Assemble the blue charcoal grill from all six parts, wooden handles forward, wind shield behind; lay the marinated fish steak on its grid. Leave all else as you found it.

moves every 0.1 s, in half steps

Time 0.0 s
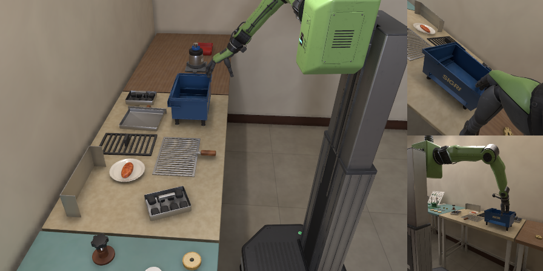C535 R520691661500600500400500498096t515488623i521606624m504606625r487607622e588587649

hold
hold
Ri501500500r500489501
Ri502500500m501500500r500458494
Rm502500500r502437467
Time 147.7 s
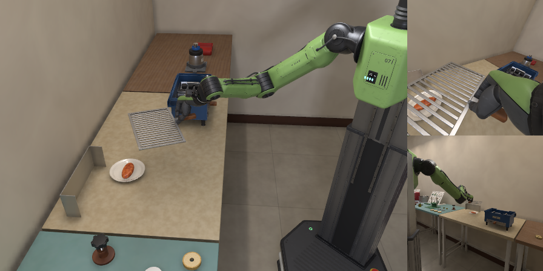C535 R475685549464592485458498591000t518540621i517550622m507545563r489544556e561661573

B500500424
R504494500 B500500420
B500500419
B500500420
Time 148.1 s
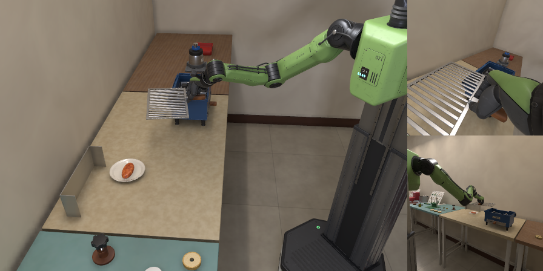C535 R485685592461592494480498598000t518540621i517550622m507545563r489544556e574661595

B500500422
B500500425
B500500431
R501494497 B500500439
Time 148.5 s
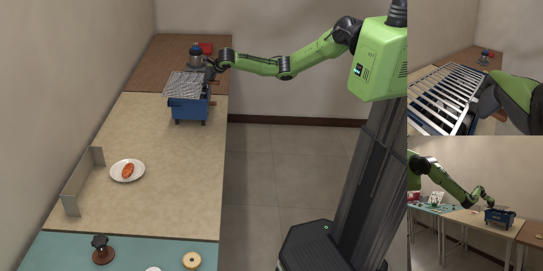C535 R503685628461592502501498600000t518540621i517550622m507545563r489544556e590661613

B500500448
R500494496 B500500458
B500500469
R500494496 B500500481
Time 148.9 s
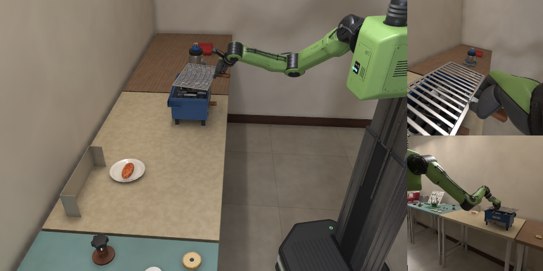C535 R515685646461592507512498599000t518540621i517550622m507545563r489544556e602661621

R500494496
R499494494
R500494496
R501494497502500504500
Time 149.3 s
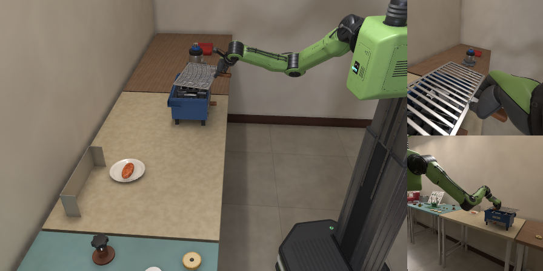C535 R515685646461592507513498599000t518540621i517550622m507545563r489544556e603661622

Rt497531483i507469478
hold
hold
hold
R498496496501498502500
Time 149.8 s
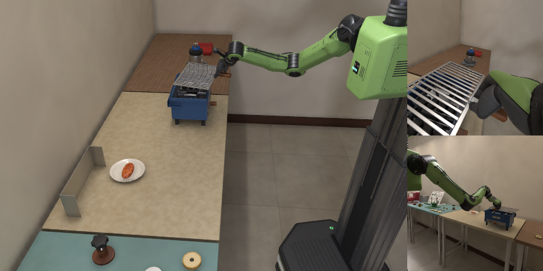C535 R515685646461592507513498599000t518540622i517550622m507545563r489544556e603661622

R495496494501496502500
R490498489501492502500
R487500486501490502500
R482502484500486500500
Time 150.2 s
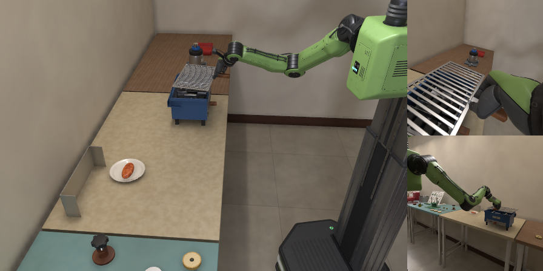C535 R513686644461592504508498600000t518540622i517550622m507545563r489544556e602662621

R479500484500486500500
R482500484500488500500
R487498486501490502500
R491498491501492502500
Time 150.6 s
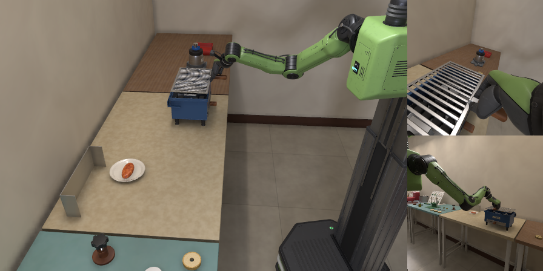C535 R509687641463593501499499600000t518540622i517550622m507545563r489544556e600663618

R494496492
R497496495
hold
hold
R501496497
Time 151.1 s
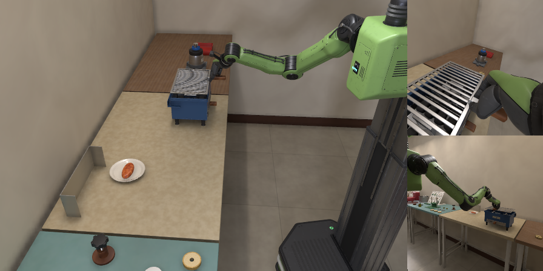C535 R508687641463593500497499600000t518540622i517550622m507545563r489544556e599663618

R498498496499500503500
hold
hold
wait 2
Rt496531482i507468477
